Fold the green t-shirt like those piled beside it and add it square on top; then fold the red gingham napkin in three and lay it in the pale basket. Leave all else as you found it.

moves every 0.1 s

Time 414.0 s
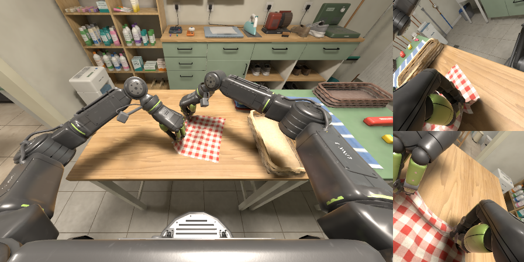C550 R495611368500600500403500524000t513547623i521548625m504549626r487547621l472549610e576565316 L483606332507600497408508539000t513452620i519444626m504447624r487451622l472449609e403579300 E500550

R501497499
hold
hold
hold
hold
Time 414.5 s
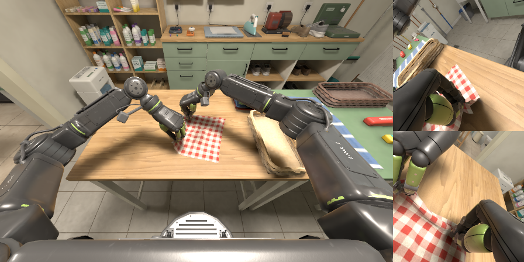C550 R495610368500600500403500524000t513547623i521548625m504549626r487547621l472549610e576565316 L483606332507600497408508539000t513452620i519444626m504447624r487451622l472449609e403579300 E500550

hold
Rt502497501i500501500m500501500r500504500l500502500
Rt501496501i501503501m499502501l500504500
Rt501499499i501500500m499501500
Rt500503498i500497499m499500499
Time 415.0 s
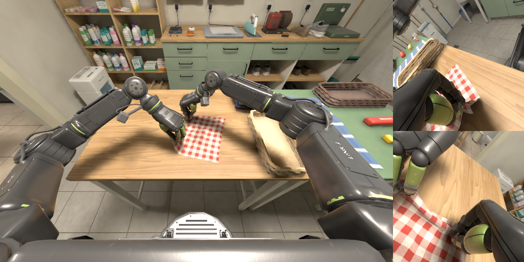C550 R495610368500600500403500524000t514544624i523552626m504551626r487551621l472553610e576565316 L483606332507600497408508539000t513452620i519444626m504447624r487451622l472449609e403579300 E500550

Rt500501499i500498499
Rm500501500
R499498498498499501500t500496500i500503500m500504501r500503500l500503500
R497498496497499502500t500492501i500506501m500507501r500507500l501505500
R495498495496499502500t500484501i500516502m500514502r500513500l500511500
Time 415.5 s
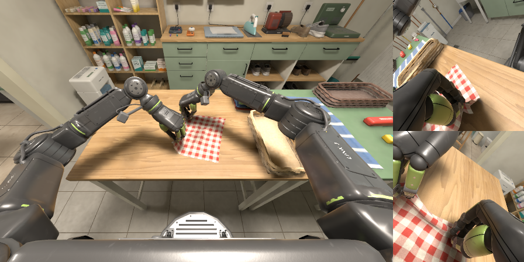C550 R494610367498600497403499524003t513538624i523556626m503556626r487556621l473557610e575566316 L483606332507600497408508539000t513452620i519444626m504447624r487451622l472449609e403579300 E500550

R494497494495499502500t501491500i499509500m500508500r500508500l501506499
R494497493494499502500t501489500i499511499m500510499r501510500l501508500
R494497493493499502500t501496500i499504499m500504499r500505500l500507500
R493497494493498502500t500494500i500506499m501506499r500507500l500509500
R495498495495498502500t501497501i499503500
